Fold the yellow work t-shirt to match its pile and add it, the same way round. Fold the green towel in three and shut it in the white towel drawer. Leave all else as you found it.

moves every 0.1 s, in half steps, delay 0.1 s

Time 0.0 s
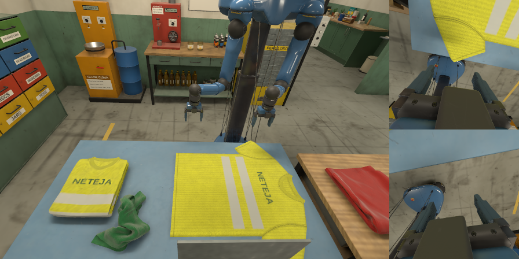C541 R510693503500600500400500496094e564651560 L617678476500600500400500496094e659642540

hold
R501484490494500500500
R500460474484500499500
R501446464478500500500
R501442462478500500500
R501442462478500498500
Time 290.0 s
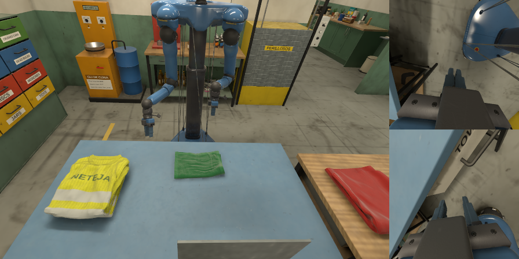C541 R429730497506587451430539560040e466669595 L549710545501599490496510599006e585663622

R460510499488528481500
R458510501490528481500
R458510501490528481500
R458510503490528481500
R456510504490528481500
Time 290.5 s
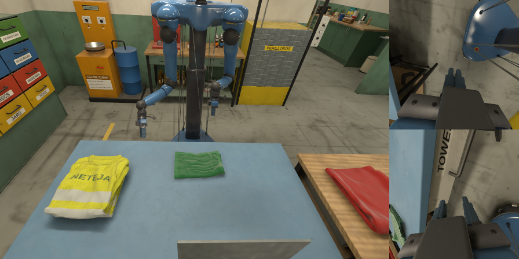C541 R418733498507580440457556571040e465669592 L549710545501599490496510599006e585663622

R456510504490526481500
R458510505490528481500
R456510506491528483500
R456510508491528483500
R464508507493522485500
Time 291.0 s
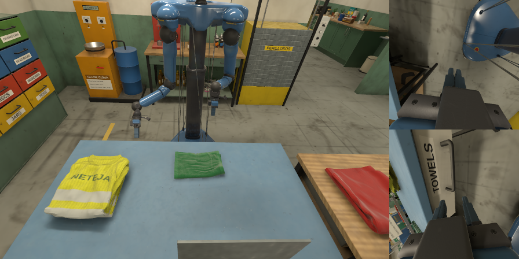C541 R405736499504573432488568572040e462669588 L549710545501599490496510599006e585663622

R482504503495510492500
hold
hold
hold
hold
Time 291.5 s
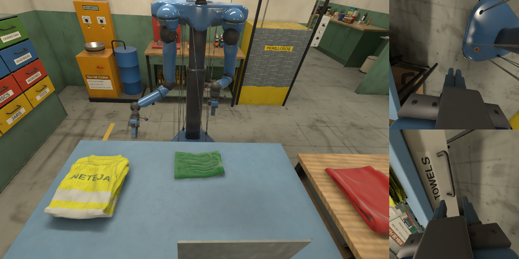C541 R402737500503571429497571571040e460669587 L549710545501599490496510599006e585663622

hold
R500500502
hold
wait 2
R493508491500502500490
R486516481
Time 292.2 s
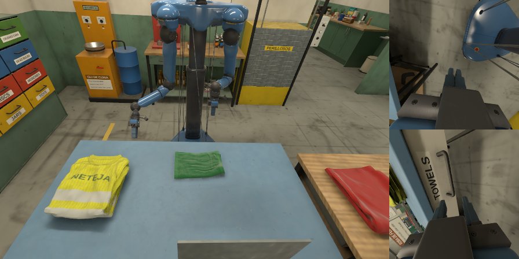C541 R402737500503571429497571571040e459669587 L549710545501599490496510599006e585663622

R484520477
R482520477
R482518479
R482518479
R484518479
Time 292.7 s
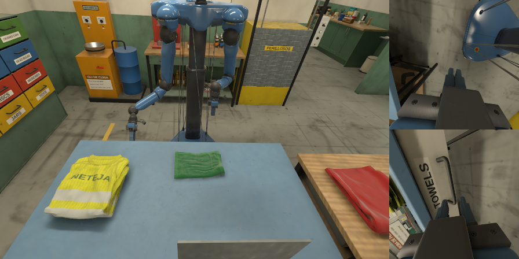C541 R397742494502571429497571571030e453668581 L549710545501599490496510599006e585663622

R484518479
R484518479
R484518479
R489510487
hold
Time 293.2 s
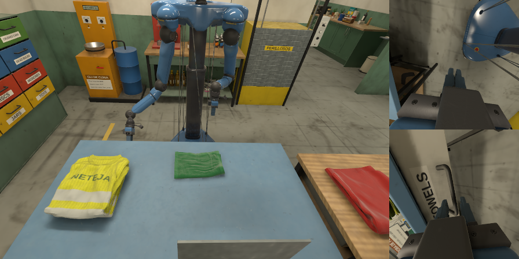C541 R393747488502571429497571571030e445666574 L549710545501599490496510599006e585663622

hold
hold
hold
R501510492
R501520482500500498500
